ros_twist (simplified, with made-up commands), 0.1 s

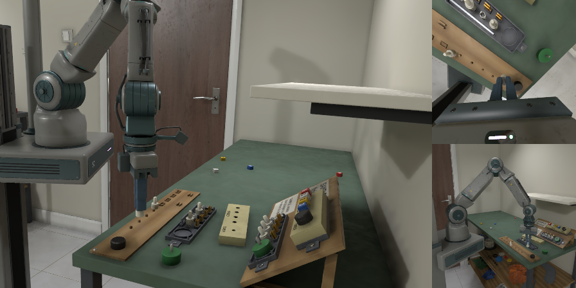R 351 -354 879, 1 0 -100, 33 -94 0, 8. Base. Camera 451 -1056 1164, 8 98 -20, 100 -7 6

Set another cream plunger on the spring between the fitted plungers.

twist: {linear: {x: 0.187, y: 0.122, z: 0.033}, angular: {x: 0.00, y: -0.01, z: 0.53}}
gripper: {position: 0.000}
cmd_vel: {linear: {x: 0.000, y: 0.000}, angular: {z: 0.00}}
